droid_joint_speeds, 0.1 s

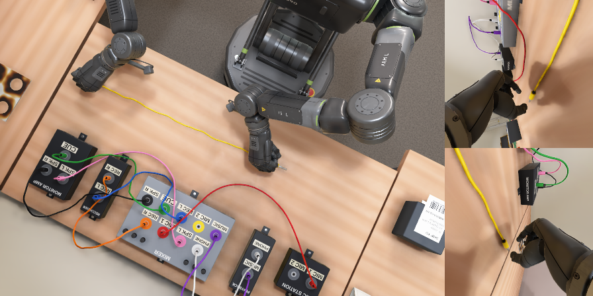R joints 122 69 -127 108 -149 71 -141, 543 -502 43, 3 -74 -67, 100 4 0, 15, tips 15 26 124, 15 68 125, 6 44 74, -10 40 66, -21 39 60. L joints 120 6 -123 101 66 -100 78, 519 122 44, -3 74 -67, -100 -4 0, 15, tips 15 -26 124, 15 -68 125, 6 -43 74, -10 -40 66, -21 -39 60. Torso joints 173. Base. Camera 663 9 1150, -10 -4 -99, -45 89 1

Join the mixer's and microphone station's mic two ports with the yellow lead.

[-0.17, -0.04, -0.03, -0.05, -0.14, -0.06, 0.18, 0.89, 0.000, -0.018, 0.010, -0.010, 0.029, 0.010, 0.001, -0.014, 0.003, 0.000, 0.001, 0.014, 0.000, 0.000, 0.000, -0.16, -0.04, -0.06, -0.07, -0.09, 0.01, 0.10, 0.90, 0.000, 0.019, 0.010, 0.000, -0.019, 0.010, 0.000, 0.000, 0.020, 0.001, 0.009, 0.008, 0.000, 0.000, 0.010, 0.000, 0.000, 0.000, 0.00]
